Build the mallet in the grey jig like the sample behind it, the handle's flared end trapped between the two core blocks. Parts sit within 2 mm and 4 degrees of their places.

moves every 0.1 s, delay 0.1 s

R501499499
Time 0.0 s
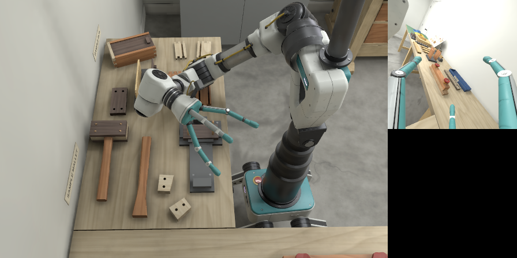C556 R524710379574509433434492426175t500404700i583548700m417548700e506758488

R501500499502500501500t500506500i495497500m505497500
R501500499504501502500t500512500i490494500m510494500
R500501498509503503500t500512500i490494500m510494500
R498502497514505505500t500511500i491495500m509495500
R496503496521509508500t500511500i490495500m510495500
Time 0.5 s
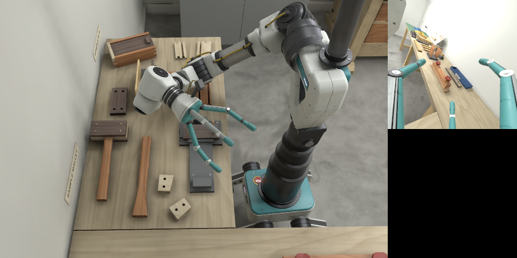C556 R523710379572515433432495427153t500417700i572541700m428541700e504756489

R495505495527513510500t500511500i491495500m509495500
R495506494531518512500t500511500i491495500m509495500
R495506493533523513500t500511500i491494500m509494500
R494506492532527513500t500511500i491494500m509494500
R494506491531531513500t500511500i490494500m510494500
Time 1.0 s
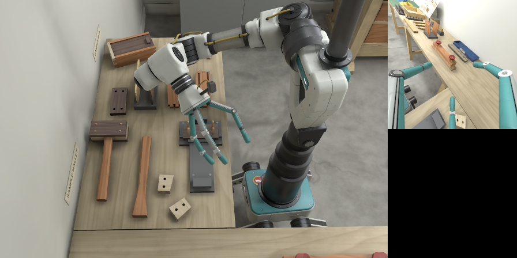C556 R519716377550555433416512447117t500436700i557533700m443533700e492734495

R494506491527534512500t500511500i490495500m510495500
R494506490524537511500t500511500i490495500m510495500
R493507490519540510500t500512500i490494500m510494500
R492507489515542509500t500511500i490494500m510494500
R491507489510544506500t500505500i496497500m504497500
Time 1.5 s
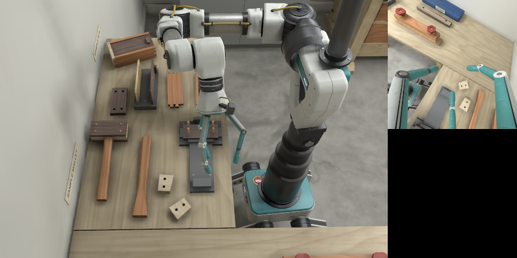C556 R512721374504584446400507503080t500455700i541524700m459524700e485700490

R489506489505545502500t500503500i496497500m504497500
R487507489500546496500t500505499i494497499m506497499
R485507489495546490500t500514497i483490496m517490496
R483508489491546485500t500503499i496498499m504498499
R482509490488546482500t500495501i505503501m496503501
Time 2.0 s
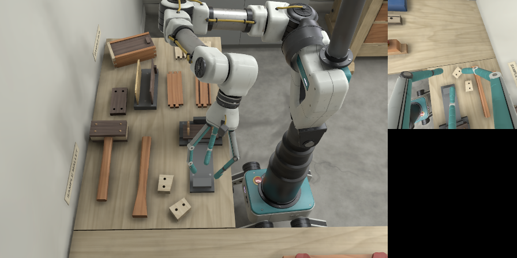C556 R504725370474587458426510566048t500469698i526515697m474515697e486684478

R482512490487546480500e498521494
R482516489486546480500
R482522488490546479500
R481527487495545477500m499500500
R481534487502544476500
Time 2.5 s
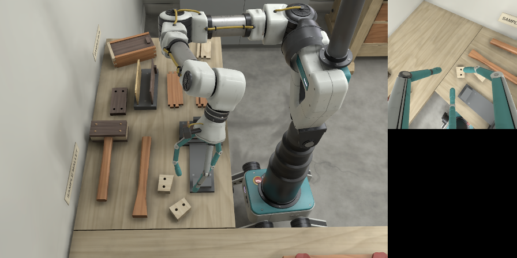C556 R496732366472588462493538592065t500461699i534520699m467520699e485691474

R480541486509544474500
R481546486513542475500
R483549486515540478500
R486547489514535483500
R489542491511529488500e510508471
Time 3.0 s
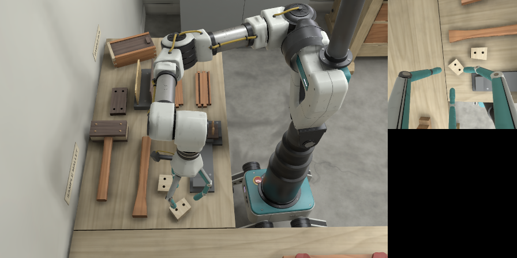C556 R488752362492599489561514578066t500461699i534520699m466520699e488700458

R492532494508522493500e508505481
R494522496505515497500e505502489
R498513498502508499500
R499506499
R500501500500501500500
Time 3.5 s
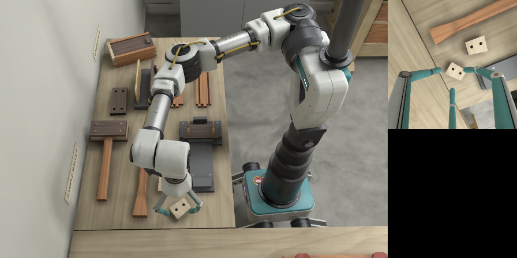C556 R485765361500600500581500559066t500461699i534520699m466520699e491703449

hold
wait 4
R502498500
hold
hold
hold
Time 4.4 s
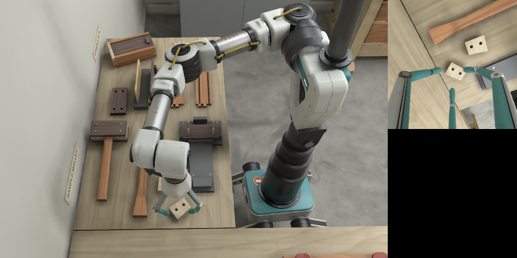C556 R485764361500600500581500558066t500461699i534520699m466520699e491703449

R502502502
R503506505
R503512506
R502515506
R502518503
R502520502
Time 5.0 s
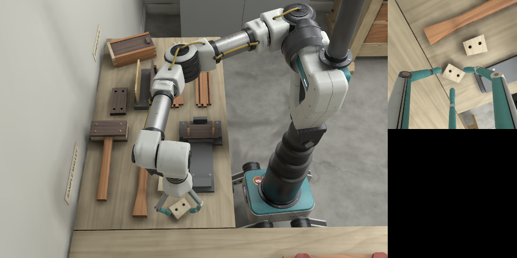C556 R486769363500600500581500558066t500461699i534520699m466520699e491705451

R501518501
R501515500
R501508499
hold
hold
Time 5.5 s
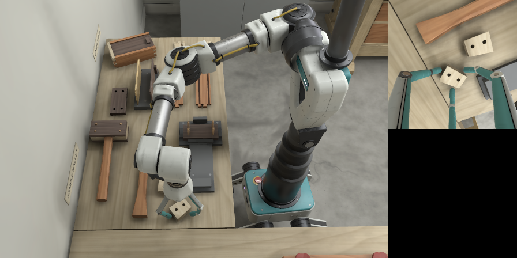C556 R486776363500600500581500558066t500461699i534520699m466520699e491709452

hold
Rt500508500i489494500m511494500
hold
Ri491495500
Rm504498500
Rt500503500i493496500m506496500
Rt500504500i490495499m509495499
Rt500505500i488494499m511494499
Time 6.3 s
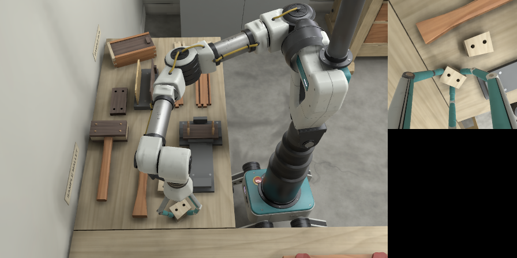C556 R486776363500600500581500558048t500468700i526514700m475514700e491709452

Rt500506499i486493497m513494497
Rt500507498i485493495m515494496
Rm516495495
hold
hold
hold
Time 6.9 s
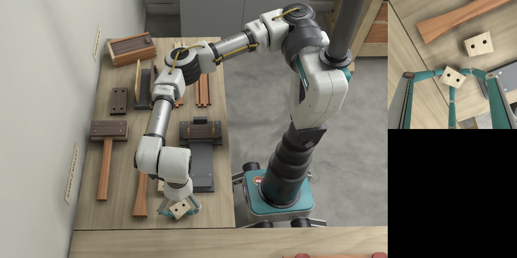C556 R486776363500600500581500558046t500468700i525513700m475514700e491709452

R501494500
R501488501
R501476504500498500500
R502466510500495500500
R503459521500490500500
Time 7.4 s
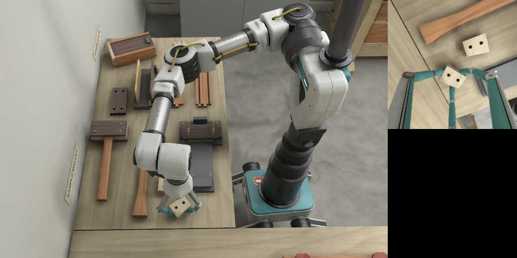C556 R486771364500600500581500559046t500468699i525513700m475514700e491707452

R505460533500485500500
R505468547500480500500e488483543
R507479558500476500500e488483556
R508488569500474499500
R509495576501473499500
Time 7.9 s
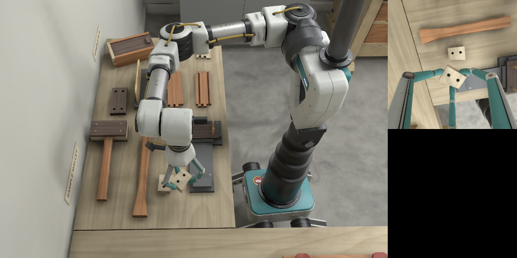C556 R488757382499600499561501579046t500468699i525513700m475514700e486699468

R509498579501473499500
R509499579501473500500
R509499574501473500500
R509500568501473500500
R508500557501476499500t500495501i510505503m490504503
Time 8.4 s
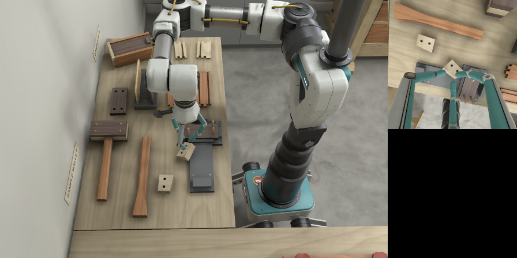C556 R492756417499600499524501597023t500474698i512508696m489509696e486699501

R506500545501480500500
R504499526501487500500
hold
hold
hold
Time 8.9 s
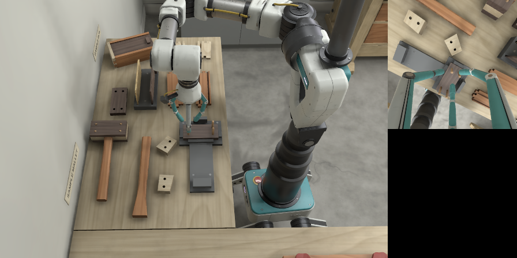C556 R494756432499600499501501600043t500469699i523513700m478513700e491701519

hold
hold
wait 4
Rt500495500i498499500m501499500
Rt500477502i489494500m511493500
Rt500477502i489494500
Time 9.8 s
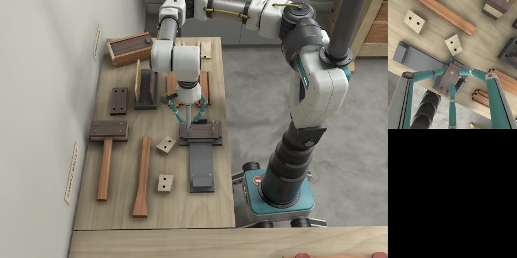C556 R493756432500600500501500600044t500465699i522512700m478513700e491701519

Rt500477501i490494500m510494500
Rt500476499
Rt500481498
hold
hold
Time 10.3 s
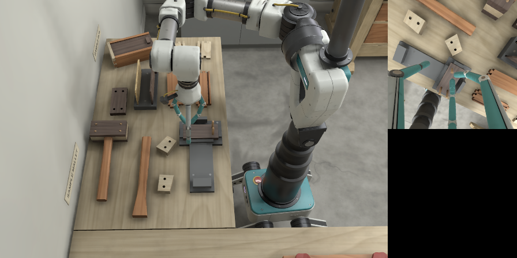C556 R493756432500600500501500600052t500425700i510505700m490505700e491701519

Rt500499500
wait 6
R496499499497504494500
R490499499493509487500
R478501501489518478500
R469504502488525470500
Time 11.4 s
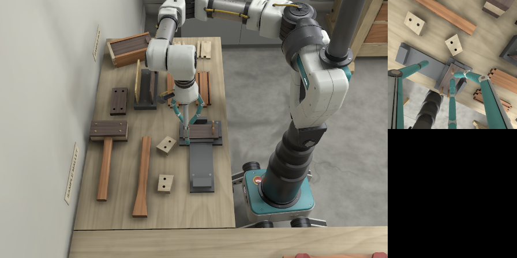C556 R493756431506600496506503600053t500424700i510505700m491505700e492703521

R463511501489529463500
R462518501490529460500
R469524500491523463500
R479526501492515470500
R490522500495508482500
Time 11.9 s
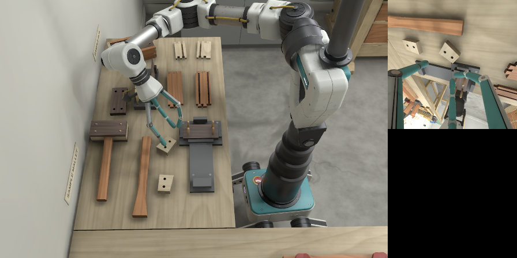C556 R480761431549581469547505588053t500424700i510505700m491505700e496718524

R497515499498503492500
hold
hold
R501500499
hold
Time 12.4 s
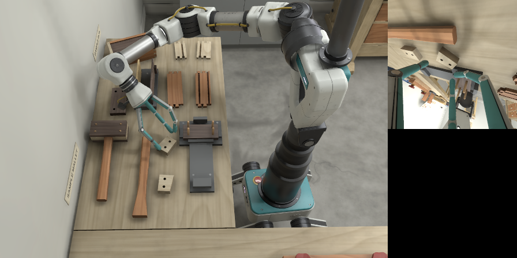C556 R478767430560571462553500585053t500424700i510505700m491505700e497724522

hold
R501507499
R501514499
R501520499
R501519499
R501515498
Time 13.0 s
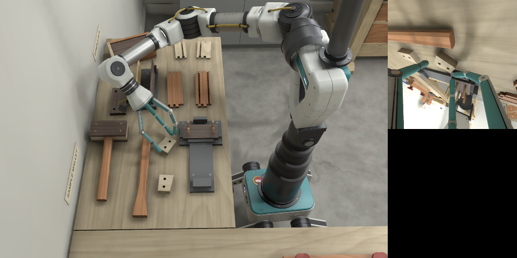C556 R478771430560571462553500585053t500424700i510505700m491505700e497726522

R501511498
R500507497
hold
R500501498
hold
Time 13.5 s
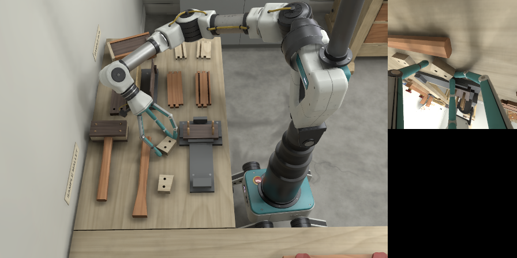C556 R478776430560571462553500585053t500424700i510505700m491505700e497728521

hold
hold
Rt500515501i498499500m502499500
Ri497498500
Rt500513500
Rt500509499i499499500
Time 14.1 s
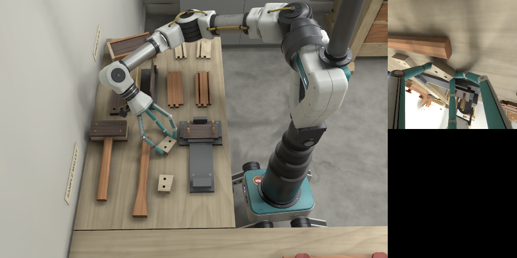C556 R478776430559571462553500585042t500436700i507505700m492505700e497728520

Rt500510498m501498499
Rt500512498i500496499m502497499
Rt500513499i500494498m502494498
Rt500514500i500491497m503492498
Rt500515501i500489497m503489497
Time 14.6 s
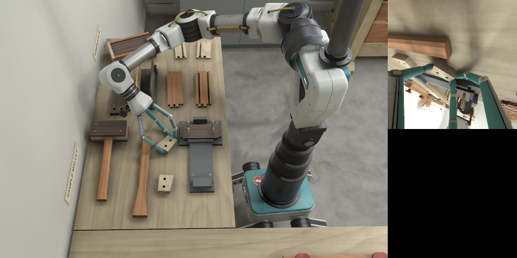C556 R478776430559571462553500585040t500441698i508507700m492507700e497728520

Rt500514502i500486497m502487497
hold
hold
hold
R501495499
R501490499
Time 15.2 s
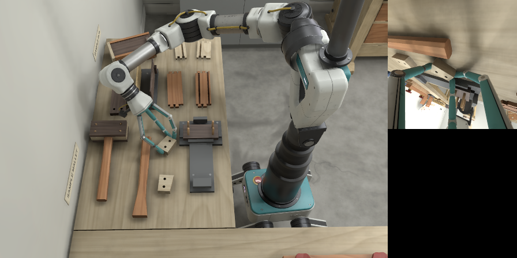C556 R478776430559571462553500585040t500438700i509504699m493504699e497728520

R502481498501500504500
R503476496503500510500
R506475493507499520500
R508478489511498528500
R511485485514496536500
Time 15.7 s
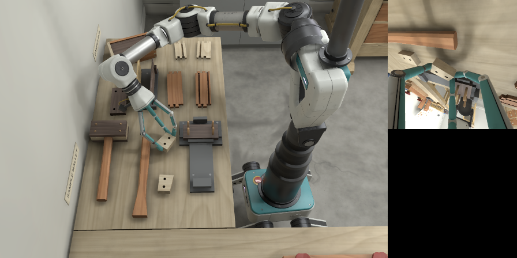C556 R478770429551578465553503585040t500438700i509503699m494504699e497723523

R511491482516495540500
R512495480516494541500
R512497478516494539500
R513499478518494540500
R513501479521494542500
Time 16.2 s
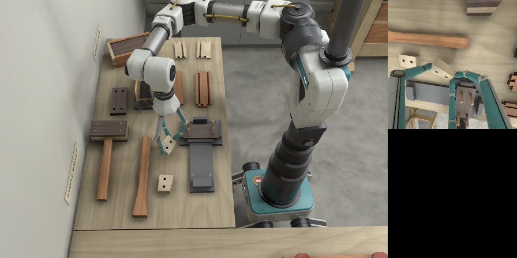C556 R479768423500599489542510590040t500438700i509503699m494504699e491707518

R513504480522496544500e484452417
R512506483522497543500e493441400
R508510489517498536500e502447408
R505512494512499525500e509464426
R502511498507500513500e507481458
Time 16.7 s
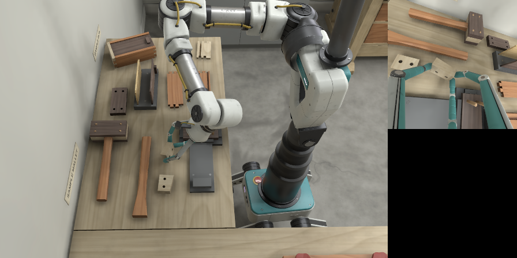C556 R479769417441579517531503595040t500438700i509503699m494504699e486686481

R501507500503500505500e505489479
R501504501e502495494
hold
hold
hold
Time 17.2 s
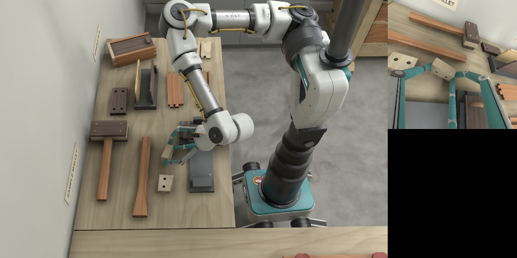C556 R479772417432570521531501595040t500438700i509503699m494504699e488680469

hold
R502500499
R502502499499500500500e501496499
R502504499e501493498
R501505499e502490496
R501505500e502493496
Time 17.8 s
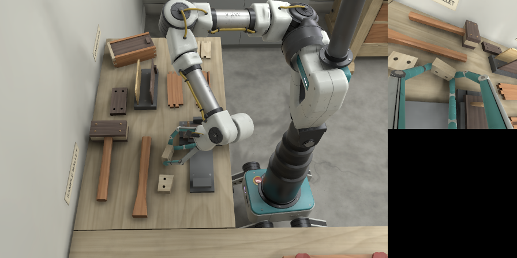C556 R479773417432570521531502595040t500438700i509503699m494504699e488679468

R501504500
R501503499
R501503499
R501502499
hold
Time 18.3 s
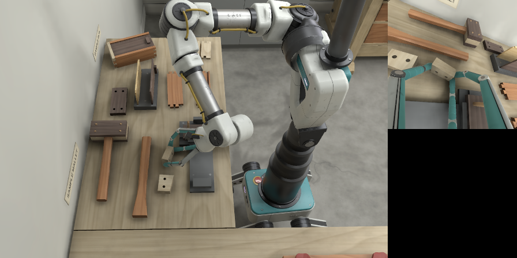C556 R479775417432570521531502595040t500438700i509503699m494504699e488678467

hold
Rt500486500i504502500m496502500
Rt500484499i505503500m494503500
Rt500481497i506505500m493505500
Rt500492499i501503501m498502501
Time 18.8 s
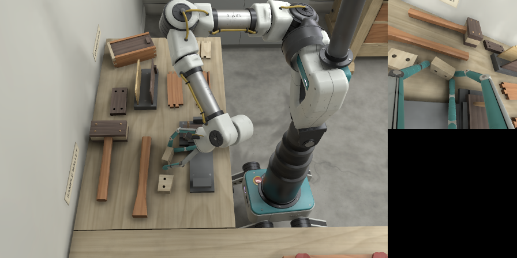C556 R479775417432570521531502595055t500424700i513505699m489505699e488678466

Rt500502501i498500500m501500501
Rt500506502m503498502
Rt500505501i498499500m504498501
Rt500502500m501499500
hold
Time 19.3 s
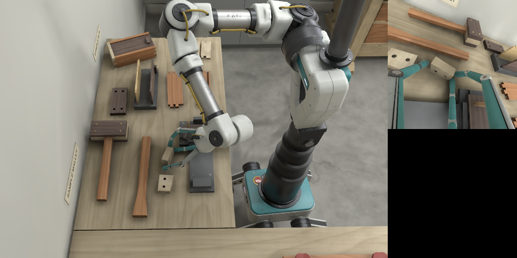C556 R479775417432570521531502595053t500425700i512506699m491505700e488678466

hold
R501498501t500499500m499501500
R502497502
R502492502
R502486501
R501479500
R501476500
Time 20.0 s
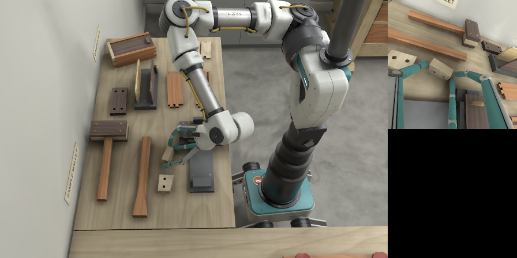C556 R480772418432570521531502595054t500424700i512506699m491506700e489676468

R501477499
R501482499
R501488499
hold
hold
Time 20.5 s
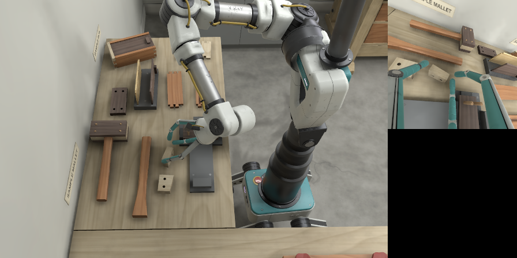C556 R479764418432570521531502595054t500424700i512506699m491506700e489671470

hold
Ri498500501
hold
Ri498499500
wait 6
R500498499499500496500
R499498500497500490500
R496497501494500480500
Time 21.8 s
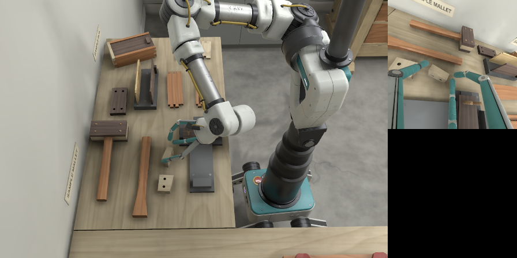C556 R480764418433571520531502595053t500424700i510505700m491506700e489671471

R493496502491500471500
R490494503489500464500
R488495503487500460500
R487496502487499459500
R486498502487499459500
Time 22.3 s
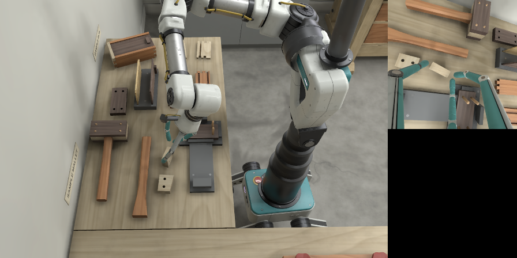C556 R479765419470595510532500595053t500424700i510505700m491506700e488677497

R486499502487499458500
R487501502486499456500
R488502503485499454500
R489503502485500454500
R492504501488500463500
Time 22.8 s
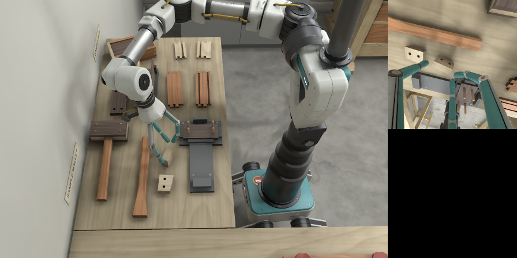C556 R477765419535593489531499595053t500424700i510505700m491506700e488697508

R495503500491500474500
R499502500496500487500
hold
R501500499500500499500
hold
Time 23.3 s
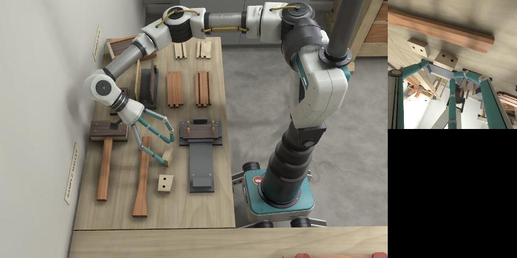C556 R476765419567571478531500595053t500424700i510505700m491506700e487711502

hold
hold
R502506499
R502514499500500500500
R502520499500500499500
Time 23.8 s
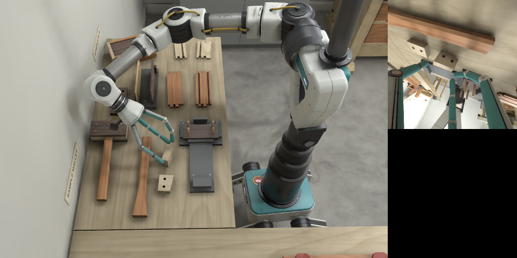C556 R476766419567571478531500595053t500424700i510505700m491506700e487711501

R501519499
R501516498
R500512498
R500507497
R500503497
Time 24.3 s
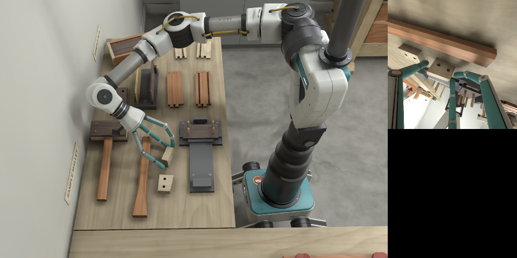C556 R476774418568570478531500595053t500424700i510505700m491506700e488715500

hold
hold
hold
Rt500511500i498499500m502499500
Rt500514501
Rt500514500
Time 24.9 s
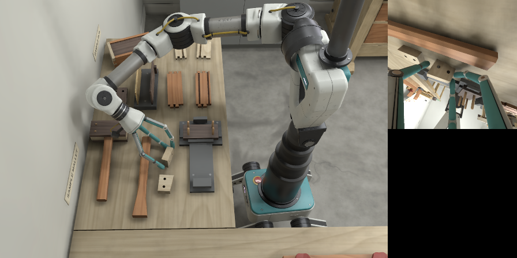C556 R476774418568570478531500595046t500431700i509505700m492505700e488716499

Rt500508500
Rt500510498
Rt500511498i499497499m501497498
Rt500512498i498495499m501495498
Rt500513499i498492498m501492497
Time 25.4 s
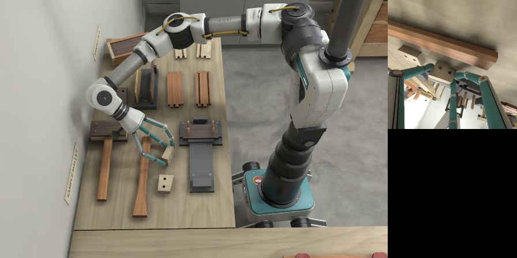C556 R476774418568570478531500595041t500440698i508507700m492507700e488716499

Rt500514500i498490497m501489497
Rt500514502i497487496m502487497
hold
hold
hold
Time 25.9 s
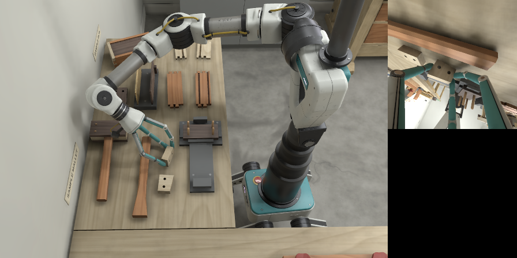C556 R476774418568570478531500595040t500438700i507504699m492504699e488716499

R501496499
R502492499500500501500
R502484499501500505500
R503480499503500510500
R505479498506500520500e499466518
R508484496509500529500
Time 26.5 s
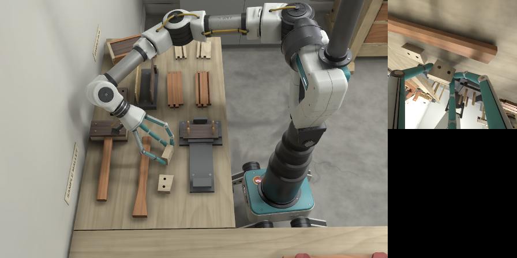C556 R476770418564574479531500595040t500438700i507504699m492504699e487712501

R511488496511500536500
R512493495512499540500
R512496495512499541500
R512497494512499541500
R513498494513499542500
